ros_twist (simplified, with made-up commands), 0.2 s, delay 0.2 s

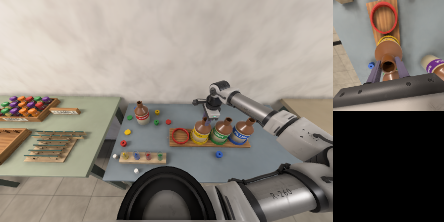R 639 -227 946, 0 0 -100, 100 5 0, 38. Base. Head 0 48. Camera 250 0 1463, 67 0 -74, 0 -100 0

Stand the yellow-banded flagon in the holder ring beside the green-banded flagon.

twist: {linear: {x: 0.004, y: 0.004, z: -0.003}, angular: {x: 0.00, y: 0.00, z: 0.00}}
gripper: {position: 0.052}
cmd_vel: {linear: {x: 0.000, y: 0.000}, angular: {z: 0.00}}
head: {pan: 0.00, tilt: 0.00}
